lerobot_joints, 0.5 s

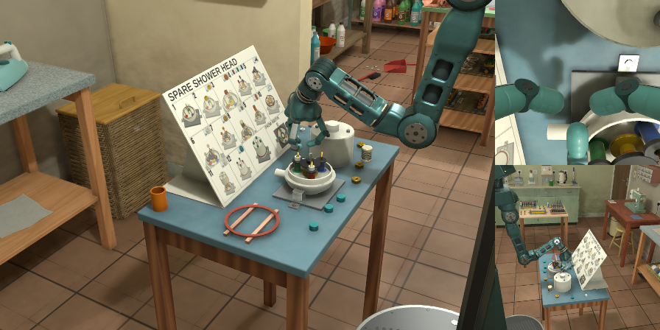R joints 12 5 115 -23 -86 -149, 430 -116 79, 1 0 -100, -66 75 -1, 24, tips 0 -21 137, 17 10 136, -18 10 136. Torso joints 730. Base. Camera 302 1232 766, 18 -86 -48, -98 -19 -2
{"j1.pos": 11.6, "j2.pos": 4.9, "j3.pos": 115.2, "j4.pos": -22.9, "j5.pos": -86.2, "j6.pos": -148.6, "grip.pos": 17, "thumb_x.pos": 0.0, "thumb_y.pos": -21.2, "thumb_z.pos": 136.8, "index_x.pos": 17.4, "index_y.pos": 10.0, "index_z.pos": 136.0, "middle_x.pos": -17.6, "middle_y.pos": 10.1, "middle_z.pos": 136.0, "t1.pos": 730.5, "forward.pos": 0.0, "left.pos": 0.0, "turn_left.pos": 0.0}

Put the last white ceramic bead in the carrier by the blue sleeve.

{"j1.pos": 16.8, "j2.pos": 8.8, "j3.pos": 115.4, "j4.pos": -25.6, "j5.pos": -92.2, "j6.pos": -146.0, "grip.pos": 17, "thumb_x.pos": 0.0, "thumb_y.pos": -21.0, "thumb_z.pos": 136.7, "index_x.pos": 16.8, "index_y.pos": 9.2, "index_z.pos": 135.9, "middle_x.pos": -17.8, "middle_y.pos": 10.0, "middle_z.pos": 135.9, "t1.pos": 730.5, "forward.pos": -0.1, "left.pos": 0.0, "turn_left.pos": 0.0}
